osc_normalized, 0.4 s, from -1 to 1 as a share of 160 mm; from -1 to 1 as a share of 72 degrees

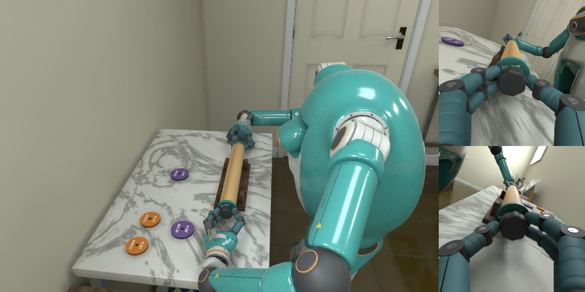R 332 -208 52, 1 100 1, 89 -1 46, 32, tips 0 -24 146, 12 25 147, -12 25 147. L 339 198 53, -1 -100 2, -95 1 31, 32, tips 0 26 146, 12 -23 147, -12 -23 147. Base. Camera 235 934 721, 13 -85 -51, -99 -14 -3

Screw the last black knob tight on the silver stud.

[0.002, 0.000, 0.002, 0.013, 0.650, 0.000, 0.77, 0.000, 0.059, -0.024, 0.000, -0.059, -0.021, 0.000, -0.060, -0.020, 0.000, 0.004, 0.000, -0.004, -0.646, 0.012, 0.76, 0.000, -0.077, -0.027, 0.000, 0.039, -0.017, 0.000, 0.038, -0.018, 0.000, 0.000, 0.000]
